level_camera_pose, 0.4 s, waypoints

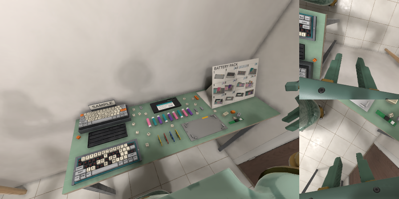R 518 342 213, 1 100 -1, 46 0 89, 30. L -518 342 59, 0 100 0, -95 0 -30, 30. Base. Head -18 45. Camera 607, 0 71 70, 100 0 0
R630585303501600499546500589030 L371585265500600500405500470030 B500500500 E500500

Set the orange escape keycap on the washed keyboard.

R630611303 L371611265500600500405500470030
